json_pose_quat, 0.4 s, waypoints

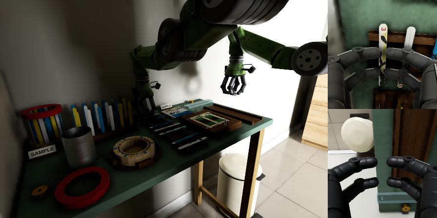R 466 -248 70, 0 0 -100, -2 100 0, 12, tips 18 -14 131, 18 14 130, -18 14 131, -18 -14 130. L 630 145 11, 3 0 -100, -100 -7 -3, 6, tips 18 11 130, 18 -11 131, -18 -11 131, -18 11 130. Base. Camera -18 440 280, 81 -50 -33, -54 -84 -4
{"right": {"position": [0.466, -0.248, 0.070], "rotation": [0.002, 0.011, -1.000, -0.002], "gripper": 0.012, "thumb": [0.018, -0.014, 0.131], "index": [0.018, 0.014, 0.130], "middle": [-0.018, 0.014, 0.131], "ring": [-0.018, -0.014, 0.130]}, "left": {"position": [0.630, 0.145, 0.011], "rotation": [0.012, -0.731, 0.682, -0.011], "gripper": 0.006, "thumb": [0.018, 0.011, 0.130], "index": [0.018, -0.011, 0.131], "middle": [-0.018, -0.011, 0.131], "ring": [-0.018, 0.011, 0.130]}, "base": [0.000, 0.000, 0.000]}

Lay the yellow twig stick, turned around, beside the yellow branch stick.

{"right": {"position": [0.466, -0.248, 0.071], "thumb": [0.018, -0.014, 0.130], "index": [0.018, 0.013, 0.130], "middle": [-0.018, 0.014, 0.130]}, "left": {"position": [0.629, 0.144, 0.012], "gripper": 0.000, "thumb": [0.018, 0.010, 0.129], "index": [0.018, -0.006, 0.127], "middle": [-0.018, -0.005, 0.127], "ring": [-0.018, 0.006, 0.127]}}
